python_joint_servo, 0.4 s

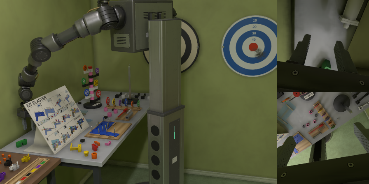R joints 134 13 -133 75 -74 48 142, 591 -227 641, 0 0 -100, 0 -100 0, 110. L joints 63 42 -123 51 -36 12 -136, 484 524 62, 0 0 -100, -92 -38 0, 45. Torso joints 932. Base. Camera -1153 1410 716, 64 -73 -25, -75 -66 -3
right.servo_j([2.336, 0.233, -2.314, 1.307, -1.295, 0.844, 2.476])
right.gripper.move(0.110)
left.servo_j([1.091, 0.737, -2.149, 0.891, -0.624, 0.203, -2.377])
left.gripper.move(0.045)
torso.move(0.932)
base.move(0.000, 0.000, 0.000)

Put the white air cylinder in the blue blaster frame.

right.servo_j([2.335, 0.232, -2.314, 1.306, -1.295, 0.845, 2.476])
left.servo_j([1.107, 0.770, -2.117, 1.116, -0.646, 0.033, -2.288])
